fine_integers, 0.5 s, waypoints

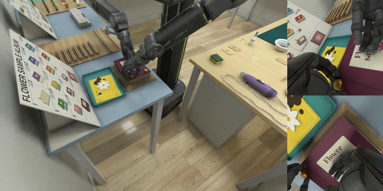R 450 164 886, 23 95 -21, -5 -21 -98, 18, tips 13 24 104, 20 55 105, 5 54 105, -8 34 56, -18 33 50. L 507 227 860, 0 0 -100, -65 76 0, 28, tips 13 -20 104, 19 -62 105, 5 -59 105, -8 -34 54, -18 -33 49. Base. Camera 845 656 1368, -45 -46 -77, -72 69 1
44968,16414,88566,-17769,2094,-1746,1768,1274,2427,10438,1965,5478,10536,523,5434,10510,-839,3402,5576,-1763,3319,4972,50652,22673,85956,10792,-29500,-44,2751,1256,-2024,10435,1923,-6213,10539,509,-5858,10524,-841,-3435,5370,-1818,-3309,4854,0,0,0

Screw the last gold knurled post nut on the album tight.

44987,16345,88144,-17692,2100,-1771,2188,1281,2457,10441,1967,5475,10537,548,6251,10604,-842,3402,5576,-1788,3324,4952,50553,22571,85887,20249,-23929,-107,979,1360,-3417,10136,1974,-5508,10428,497,-5230,10310,-840,-3415,5304,-1718,-3278,4737,11,4,0
